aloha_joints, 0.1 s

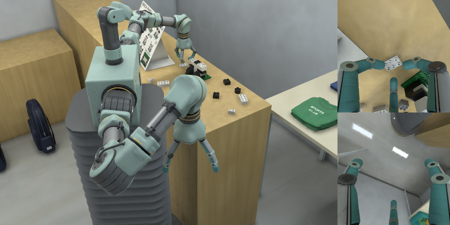R joints 170 81 -131 117 -136 164 117, 277 -441 1292, 0 0 -100, 89 46 0, 142, tips 0 -82 147, 71 41 147, -71 41 147. L joints 106 89 -124 67 -108 86 -36, 312 715 984, 0 0 -100, 98 22 0, 42, tips 0 29 133, 25 -15 133, -25 -15 133. Torso joints 482. Base. Camera 240 -1233 2048, -2 80 -59, 100 -2 -5
[1.842, 1.552, -2.168, 1.171, -1.877, 1.507, -0.622, 0.30, 0.000, 0.029, 0.133, 0.025, -0.015, 0.133, -0.025, -0.015, 0.133, 2.959, 1.409, -2.280, 2.047, -2.370, 2.869, 2.049, 1.00, 0.000, -0.082, 0.147, 0.071, 0.041, 0.147, -0.071, 0.041, 0.147, 0.482, 0.000, 0.000, 0.000]

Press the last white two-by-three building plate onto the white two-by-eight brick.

[1.823, 1.545, -2.179, 1.169, -1.849, 1.473, -0.611, 0.30, 0.000, 0.029, 0.133, 0.025, -0.015, 0.133, -0.025, -0.015, 0.133, 2.956, 1.409, -2.279, 2.046, -2.369, 2.867, 2.050, 1.00, 0.000, -0.082, 0.147, 0.071, 0.041, 0.147, -0.071, 0.041, 0.147, 0.482, 0.000, 0.000, 0.000]
